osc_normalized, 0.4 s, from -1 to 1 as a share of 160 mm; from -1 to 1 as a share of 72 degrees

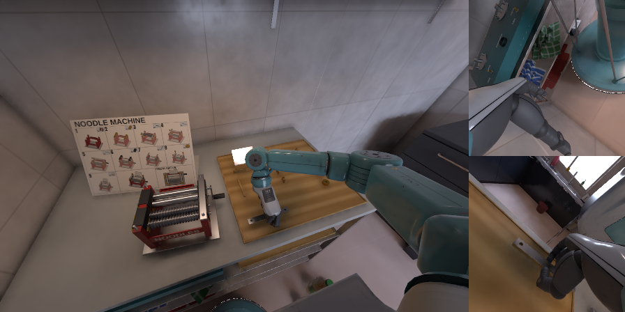R 358 -211 825, 1 0 -100, -100 0 -1, 4, tips 18 35 106, 18 64 107, 7 43 65. L 25 337 610, -38 27 -89, -88 21 43, 96, tips 15 12 123, 21 -106 124, 4 -106 125. Base. Head -17 43. Camera 150 -25 1359, 69 -22 -69, -30 -95 0

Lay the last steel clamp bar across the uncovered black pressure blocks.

[0.000, 0.000, 0.022, 0.000, 0.000, 0.000, 1.00, 0.000, 0.000, 0.000, 0.000, 0.000, 0.000, 0.000, 0.007, -0.003, 0.000, 0.000, 0.000, 0.000, 0.000, 0.000, -1.00, 0.000, 0.000, 0.000, 0.000, 0.000, 0.000, 0.000, 0.000, 0.000, 0.000, 0.000, 0.000, 0.000, 0.000]
